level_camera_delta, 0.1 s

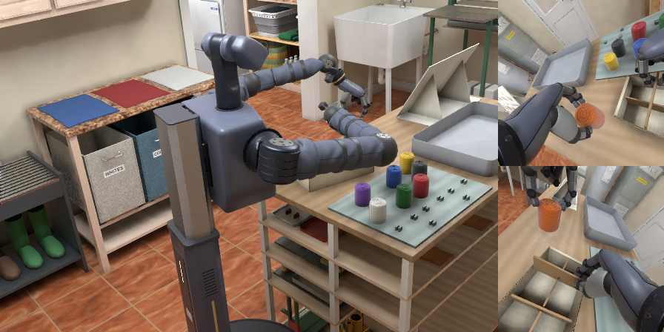R 305 870 1774, -6 97 22, 91 -4 41, 0, tips 15 40 124, 24 54 125, 6 54 125, -10 43 56, -22 42 51. L 340 797 1946, 0 100 0, -97 0 24, 46, tips 15 -16 124, 24 -78 125, 6 -77 125, -10 -43 56, -22 -42 51. Base. Camera 973, -4 45 89, 100 9 0

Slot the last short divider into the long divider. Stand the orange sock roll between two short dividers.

R500515499500500500500t501514495i499493497m500493497r500500500l500500500 L500500500500500500485t501486498i499507499m500506499r500500500l501501500 B500500500
